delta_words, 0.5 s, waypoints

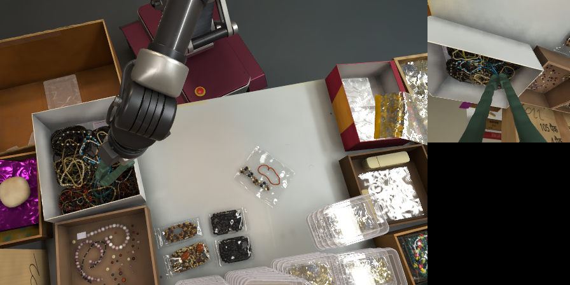R -176 660 152, -42 89 -18, 65 16 -74, 0. Camera 1506, 8 94 34, 100 -8 0

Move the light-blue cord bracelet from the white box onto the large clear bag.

R right 30 up 140 near 23 ccw 25 tipright 11
